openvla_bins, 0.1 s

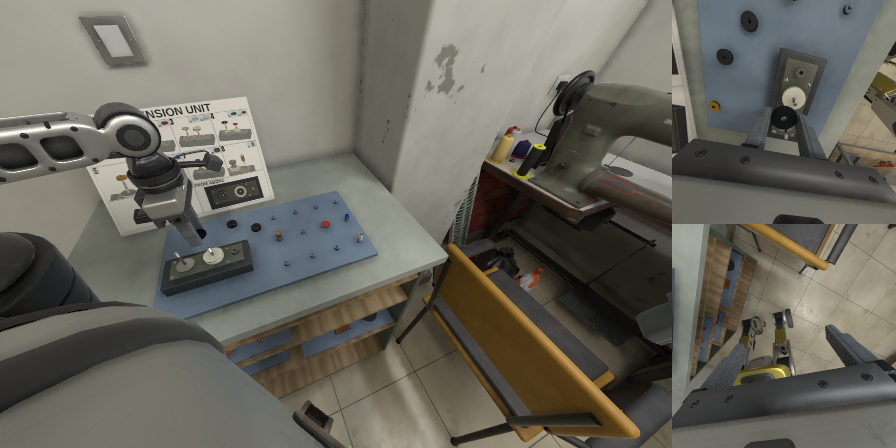R 287 93 139, 0 71 70, 87 35 -35, 110. L -287 18 458, 0 71 71, 37 66 -66, 35. Base. Head 30 45. Camera 459, 0 -71 -71

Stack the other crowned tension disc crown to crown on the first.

128 128 128 128 128 128 255 119 133 124 128 128 128 53 128 128 128 128 128
